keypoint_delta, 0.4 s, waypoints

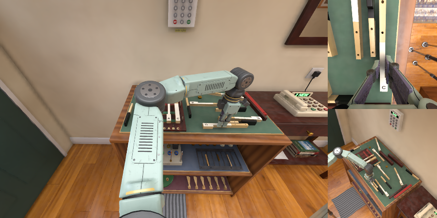R 296 469 457, 0 100 0, -2 0 -100, 12. Base. Camera 519, 0 64 77, 100 0 0

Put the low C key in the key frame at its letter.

R477451505498500489502500514
